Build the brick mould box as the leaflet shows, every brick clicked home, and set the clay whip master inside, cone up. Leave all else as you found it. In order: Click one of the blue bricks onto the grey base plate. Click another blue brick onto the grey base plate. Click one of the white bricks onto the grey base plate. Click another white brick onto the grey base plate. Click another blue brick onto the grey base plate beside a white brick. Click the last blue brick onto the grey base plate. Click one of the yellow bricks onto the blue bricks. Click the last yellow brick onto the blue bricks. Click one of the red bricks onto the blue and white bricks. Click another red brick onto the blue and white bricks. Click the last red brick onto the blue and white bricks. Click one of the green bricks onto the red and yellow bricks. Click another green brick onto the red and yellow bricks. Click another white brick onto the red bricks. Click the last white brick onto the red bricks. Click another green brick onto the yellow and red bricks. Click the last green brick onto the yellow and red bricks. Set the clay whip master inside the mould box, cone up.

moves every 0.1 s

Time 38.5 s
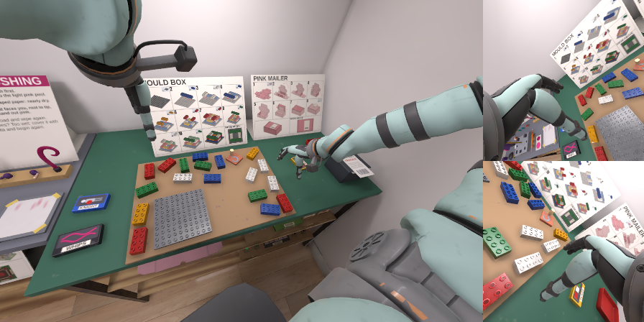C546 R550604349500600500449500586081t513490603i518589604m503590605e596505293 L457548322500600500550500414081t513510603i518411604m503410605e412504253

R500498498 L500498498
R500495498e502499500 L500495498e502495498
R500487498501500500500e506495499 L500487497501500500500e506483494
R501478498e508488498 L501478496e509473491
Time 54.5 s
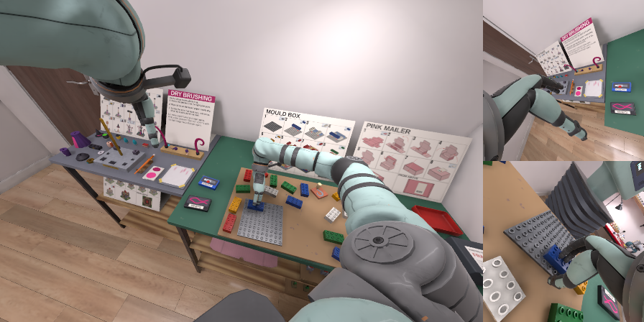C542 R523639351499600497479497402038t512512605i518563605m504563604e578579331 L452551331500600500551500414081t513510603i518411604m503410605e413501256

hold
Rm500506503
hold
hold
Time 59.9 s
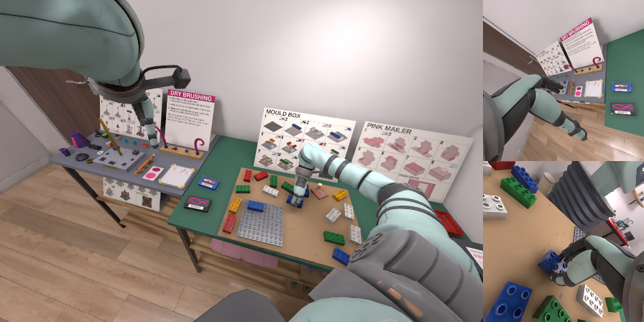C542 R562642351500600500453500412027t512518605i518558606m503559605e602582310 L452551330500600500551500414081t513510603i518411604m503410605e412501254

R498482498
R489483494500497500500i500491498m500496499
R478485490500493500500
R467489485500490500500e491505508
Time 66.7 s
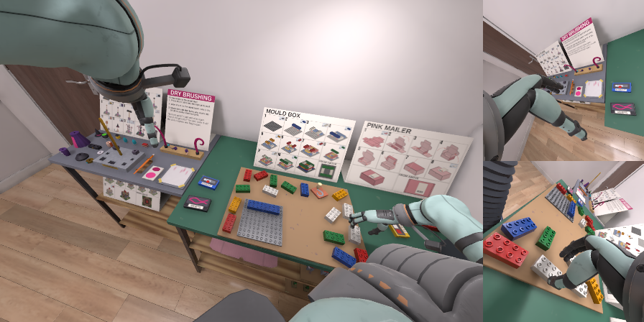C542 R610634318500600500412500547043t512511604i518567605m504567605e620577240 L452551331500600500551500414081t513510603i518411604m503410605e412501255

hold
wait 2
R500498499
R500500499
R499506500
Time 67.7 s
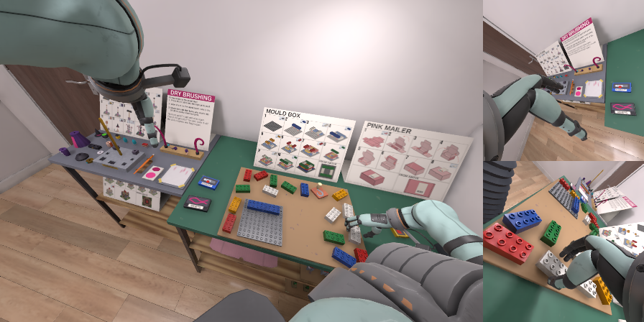C542 R610642318500600500411500546043t512511604i518567605m504567605e619581241 L452551331500600500551500414081t513510603i518411604m503410605e412501255

R499506499t500503500i500497500m500497500
R500503499t500505500i500495500m500495500
R500501499t500505500i500495500
Rt500505500i500495500m500495500
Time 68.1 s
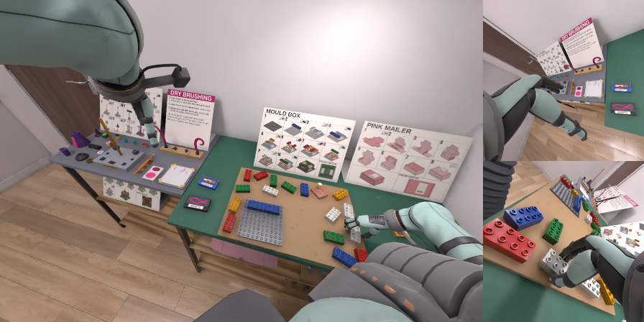C542 R610643318500600500411500546034t513516604i518562605m504562605e618583241 L452551331500600500551500414081t513510603i518411604m503410605e412501255

Rt500504500i500495500m500495500
Rt500504500i500495500m500495500
Rt500499500i500495500m500498500
Rt500503499i500498499
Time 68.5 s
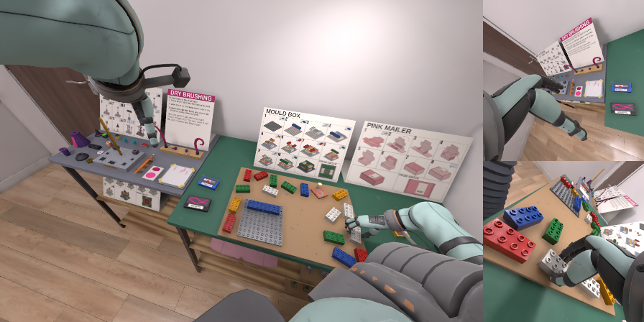C542 R610643318500600500411500546029t512516605i518558606m504559606e618583241 L452551331500600500551500414081t513510603i518411604m503410605e412501255

R500498498t501508498i500497499m500499499
R500494498t501513498i500496499m500497499
R499489499i500495499
R499485499i500493499m500496499
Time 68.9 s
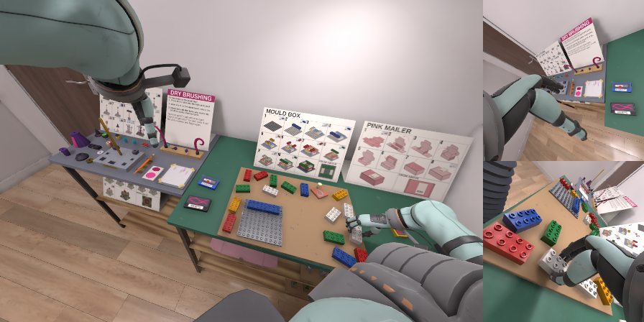C542 R610641318500600500411500546027t513519604i518559605m504559605e619582241 L452551331500600500551500414081t513510603i518411604m503410605e412501255

R498482499500499500500
R487483500500498500500
R473486502500497500500
R459490504500496501500
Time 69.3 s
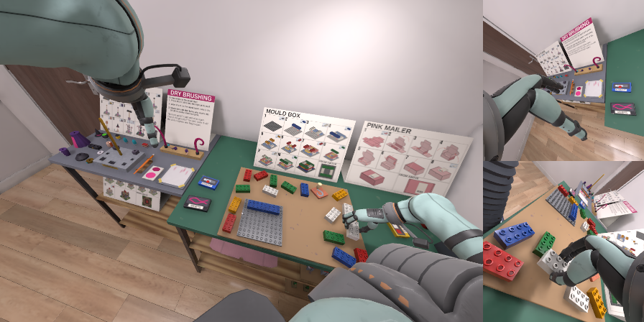C542 R602635319501600500410501543027t513519604i518558606m504559605e620578241 L452551331500600500551500414081t513510603i518411604m503410605e412501255

R448494505500495501500
R442496506501494500500
R439497507501494500500
R437497506500494501500e500512528
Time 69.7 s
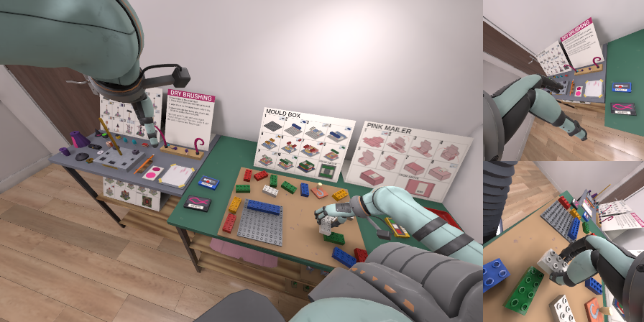C542 R576634323501600500406501535027t513519604i518558606m504559605e621579247 L452551331500600500551500414081t513510603i518411604m503410605e412501255

R437496506500494501500
R438496507500494501500
R439497506500494501500
R445497505500494501500e491514544
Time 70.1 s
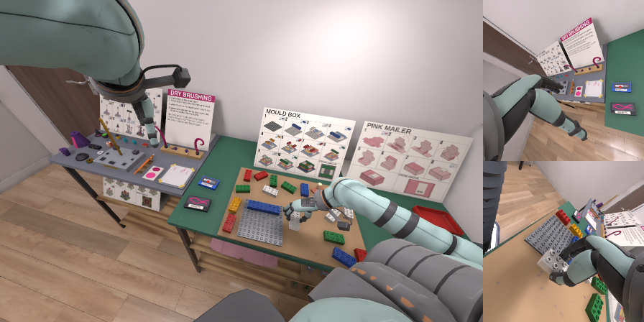C542 R550633326501600499404501527027t513519604i518558606m504559605e620583265 L452551331500600500551500414081t513510603i518411604m503410605e412501255

R454498505501495501500
R467500503501497501500
R480501501500498501500
R491502500
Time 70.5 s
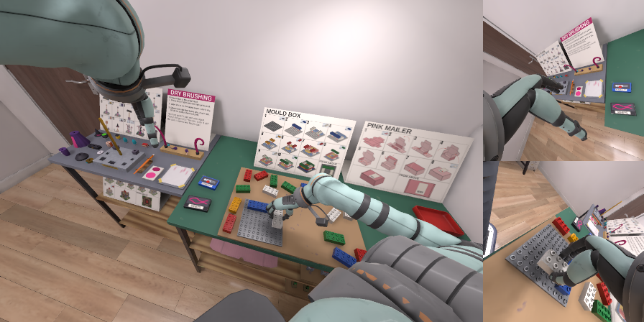C542 R538634327500600500402500522027t513519604i518558606m504559605e617588277 L452551330500600500551500414081t513510603i518411604m503410605e413501255

R497502499
R499502499
hold
R500500499
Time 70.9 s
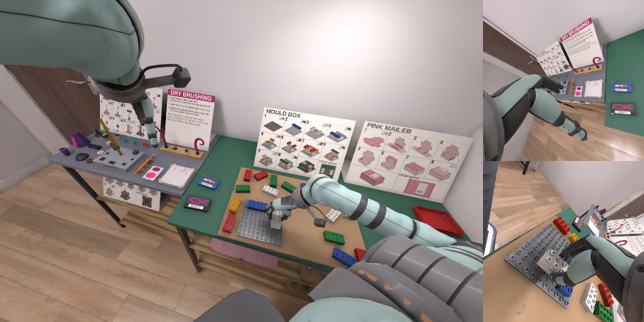C542 R537635328500600500402500522027t513519604i518558606m504559605e616589278 L452551331500600500551500414081t513510603i518411604m503410605e413501255

hold
hold
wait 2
R500500500
R500502501
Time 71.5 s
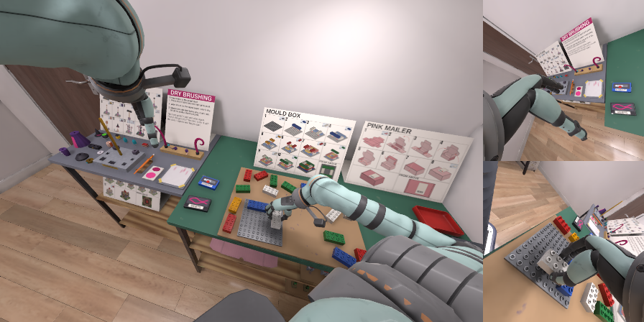C542 R537636328500600500402500522027t513519604i518558606m504559605e616590278 L452551331500600500551500414081t513510603i518411604m503410605e413501255

R500505501
R500507500
R500507500
R500506501
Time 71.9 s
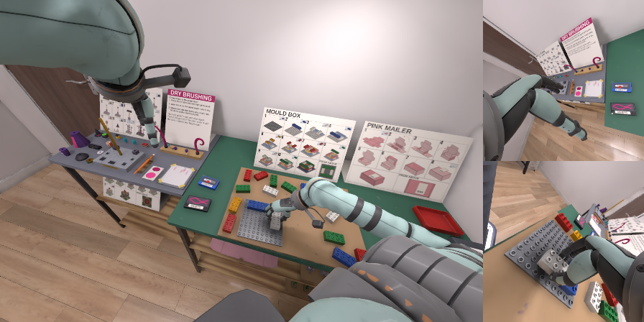C542 R537639329500600500402500522027t513519604i518558606m504559605e615591277 L452551331500600500551500414081t513510603i518411604m503410605e413501255

R500505500
R500503499
R500502499
R500501499
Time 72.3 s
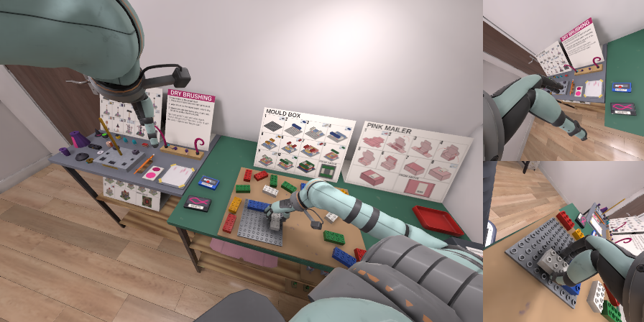C542 R537641329500600500402500522027t513519604i518558606m504559605e614593277 L452551331500600500551500414081t513510603i518411604m503410605e413501255

hold
R500501499
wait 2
Rt501514497i499491498m500495499
R500501499t502524493i499484495m500492498
R500502499t503531488i499480492m500489496
R500503499
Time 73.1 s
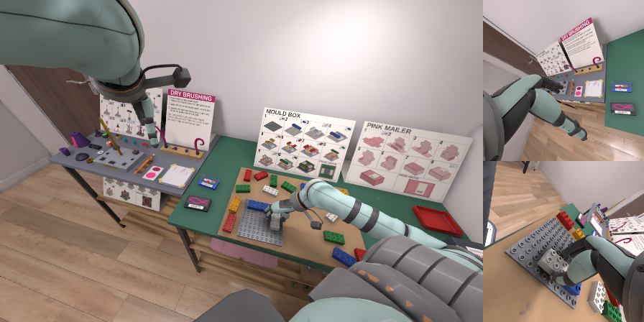C542 R537642329500600500402500522025t513519604i518557605m504558605e614593277 L452551331500600500551500414081t513510603i518411604m503410605e413501255

R500505499t504532487i499479492m500488496
R500508499
R500510499i499480493m500489497
R500511499
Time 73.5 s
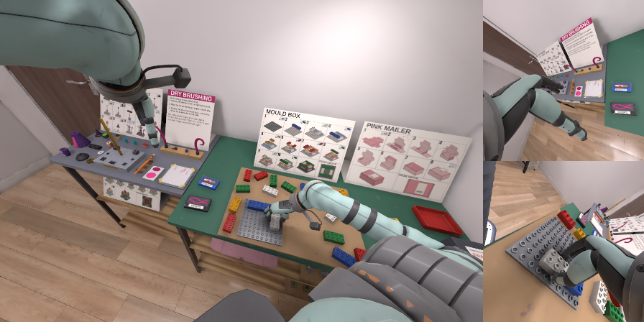C542 R537643330499600500402499522025t512519604i517556605m503557605e614594278 L452551331500600500551500414081t513510603i518411604m503410605e413501256

R501511499
R501511499
hold
R501512500
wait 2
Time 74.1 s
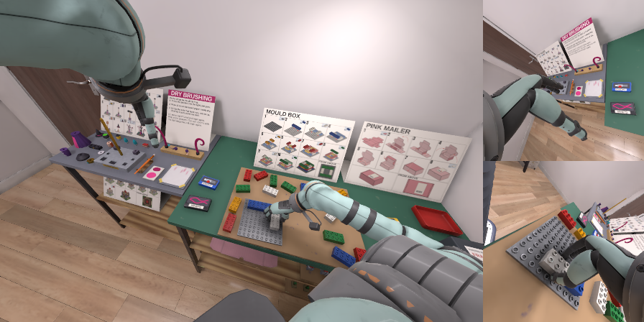C542 R537643330500600501402500522025t512519604i516556604m503557605e614594278 L452551331500600500551500414081t513510603i518411604m503410605e413502256

R500506499t502517496i501490497m500494498e497506496
R500501499t500499500i500499500m500499500e498504497
R500500499i500501500m500501500
R500498498t500499500i499502500m500502500
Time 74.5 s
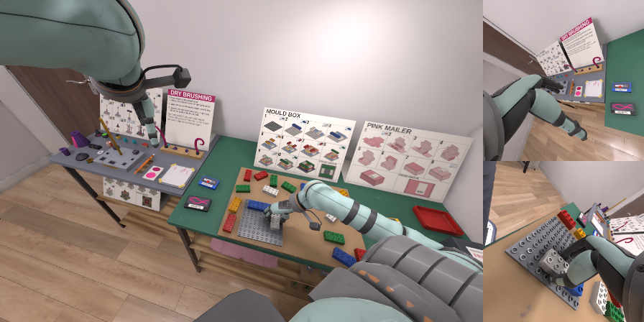C542 R537643329500600500402500522028t512516604i517557604m503557605e613594277 L452551331500600500551500414081t513510603i518411604m503410605e413501255

R500492498t500499500i499503500m500503500
R500487498t500499500i500503500m500503500
R500486498t500494500i501507500m500508500
R501486499t501495500
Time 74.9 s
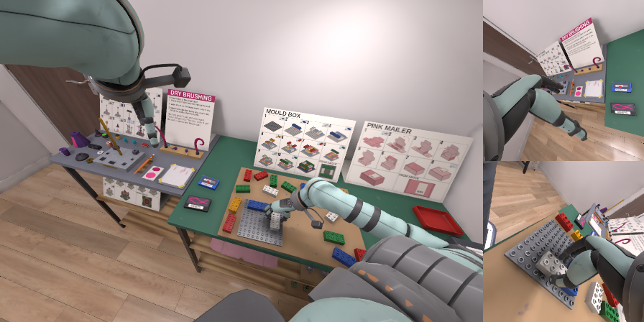C542 R537639329500600500402500522035t512514604i516561605m503562605e615592278 L452551331500600500551500414081t513510603i518411604m503410605e413501255

R511487501500503500500t501497500i501505500
R522487502500507500500
R534491503500511500500e510490474
R542496504500514500500e508493468
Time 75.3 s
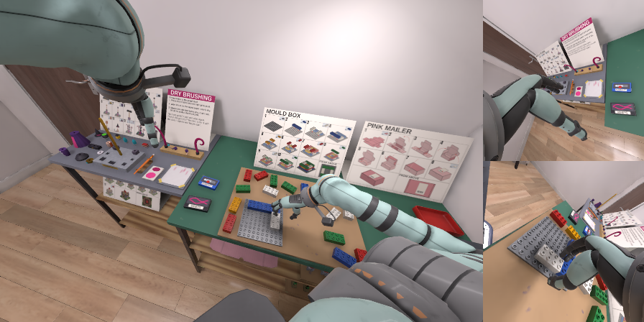C542 R546634330500600500405500532043t512511604i517566605m503567605e618587271 L452551331500600500551500414081t513510603i518411604m503410605e413501255

R548499505500516499500e507493466
R551499506500517499500e505493468
R551499507501517499500e503494471
R551499507501516499500i501501500e501496475
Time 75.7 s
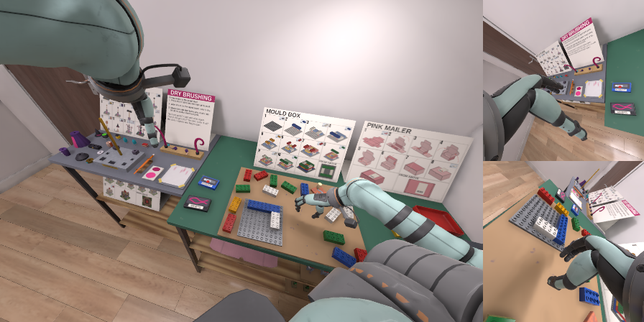C542 R568634333500600500416500554043t513511604i517566605m503567605e620584257 L452551331500600500551500414081t513510603i518411604m503410605e412501255

R551499506500516499500
R550499505500517500500
R545499505500515500500
R538499504500512499500
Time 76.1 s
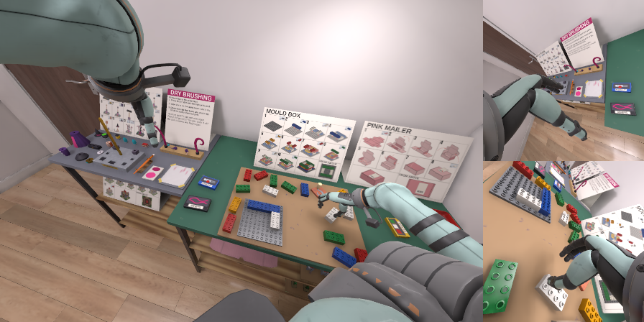C542 R590634335499600500431500572043t513511604i518567605m503567605e620582249 L452551331500600500551500414081t513510603i518411604m503410605e412501255

R526499502500509499500
R516499501500506499500
R507499500
hold
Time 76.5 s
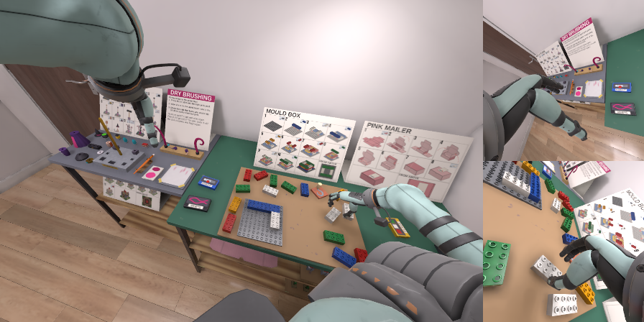C542 R598634336500600499438500578043t513511604i518567605m503567605e620581248 L452551331500600500551500414081t513510603i518411604m503410605e412501255

R500498499
hold
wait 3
R499499500
hold
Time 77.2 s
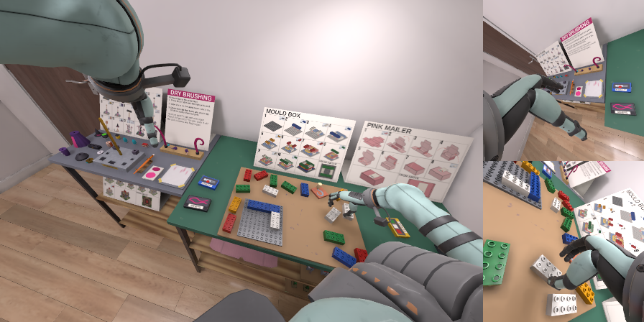C542 R598634337500600499438501578043t513511604i518567605m503567605e621581248 L452551331500600500551500414081t513510603i518411604m503410605e412501255

hold
hold
R499506499
R499514500
R499515500
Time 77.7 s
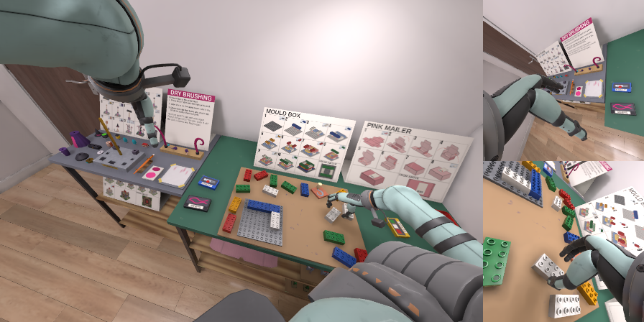C542 R598638337500600499438500578043t513511604i518567605m503567605e620583249 L452551331500600500551500414081t513510603i518411604m503410605e412501255

R499513499501500500500
R500510499
R500506499t500503500i500498500m501498500
R499503498t500505500i500495500m501495500
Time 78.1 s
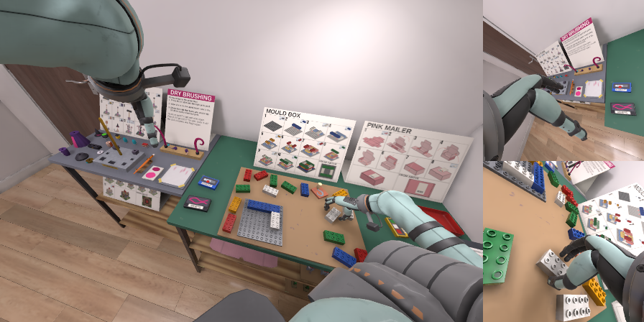C542 R598643337500600500438500578043t513512604i518567605m503567605e618587249 L452551331500600500551500414081t513510603i518411604m503410605e412501255

R499501498
R500499499t500505500i500496500m500495500
Ri500496500m500496500
Rt500503500m500496500
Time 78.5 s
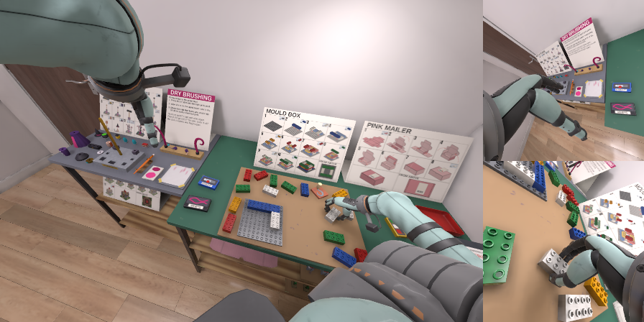C542 R598643337500600500438500578032t513517604i518561605m504561605e618587249 L452551331500600500551500414081t513510603i518411604m503410605e412501255

Rt500503500i500497500m500496500
Rt500499500i500497500m499500500
Ri500497501m500501500
R500494499t500503500i500501501m500499500
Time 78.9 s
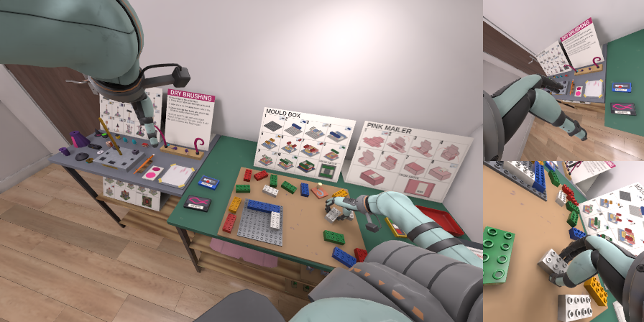C542 R598643337500600500438500578030t513516604i518559605m503560605e618587249 L452551331500600500551500414081t513510603i518411604m503410605e412501255

R500489499t501508499i499499500m500497500
R499485499t501512498i499496498m500496499
R497482498i500494498e503492500
R487482498500497500500t500511498i500493498m500494498e503493501
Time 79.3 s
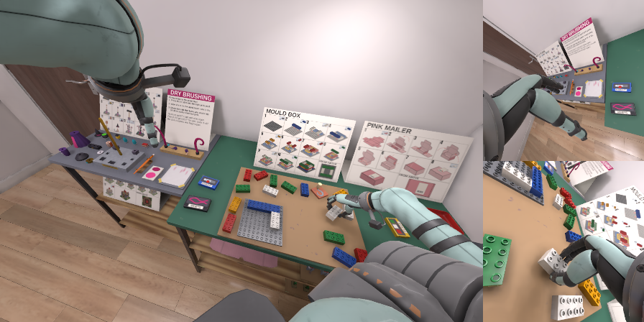C542 R597638337500600500438500578027t513519604i517559605m503559605e619584248 L452551331500600500551500414081t513510603i518411604m503410605e412501255

R474485497500494500500e502496507
R460490497500491500500
R449493497500488500500
R444495496500487501500
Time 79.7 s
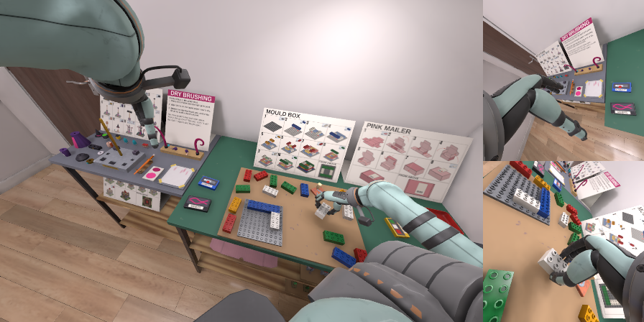C542 R581634337501600500428501570027t513519604i518559605m503559605e620583253 L452551331500600500551500414081t513510603i518411604m503410605e412501255

R441495495500486501500
R440496495500486501500e497507533
R440497496500486501500e493511538
R440498496500486501500e490512542
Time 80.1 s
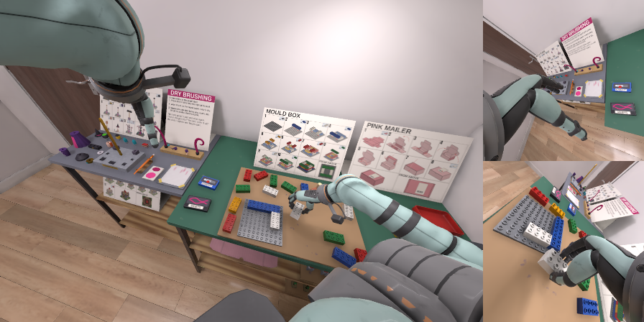C542 R555633335500600500415500553027t513519604i518559605m503559605e619585267 L452551331500600500551500414081t513510603i518411604m503410605e412501255

R440498496500486500500e486512546
R439498496500486500500e481515548
R440498495500486501500e475516548
R447498496500487501500e473516542
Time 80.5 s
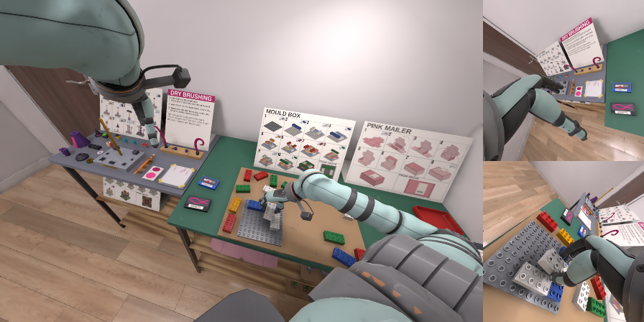C542 R529633334501600500406501534027t513519604i518559605m503558605e612591287 L452551331500600500551500414081t513510603i518411604m503410605e413501255

R456498497500489501500e473515533
R469499497500492501500e479513522
R480501497500495501500
R490502498
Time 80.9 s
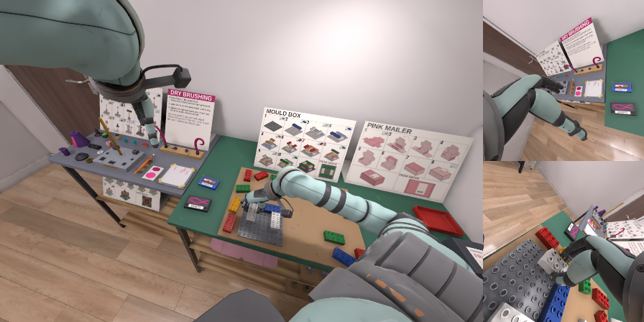C542 R515633333500600500403500522027t513519604i518559605m503558605e603596298 L452551330500600500551500414081t513510603i518411604m503410605e413501255

R497502499
R500502499
R500501499
R500500499
